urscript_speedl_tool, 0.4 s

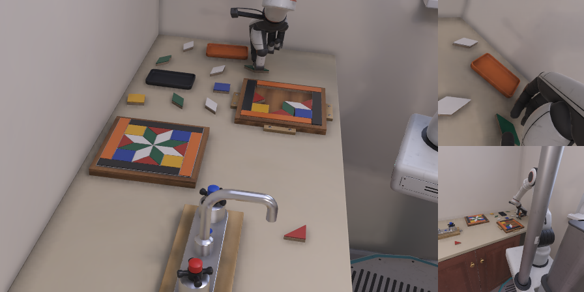R 163 752 1632, 0 100 0, -6 0 100, 15, tips 25 41 155, 24 93 157, 9 62 105, -14 57 94, -30 55 84. Base. Camera 768, 4 54 84, 100 -7 0

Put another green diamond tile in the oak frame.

speedl(in_tool([0.001, 0.001, 0.015, 0.00, 0.00, 0.00]), a=5)
rq_move(226)
set_thumb([0.000, 0.000, 0.000])
set_index([0.000, 0.000, 0.000])
set_middle([0.000, 0.000, 0.000])
set_ring([0.000, 0.000, 0.000])
set_little([0.000, 0.000, 0.000])
set_base([0.000, 0.000, 0.000])
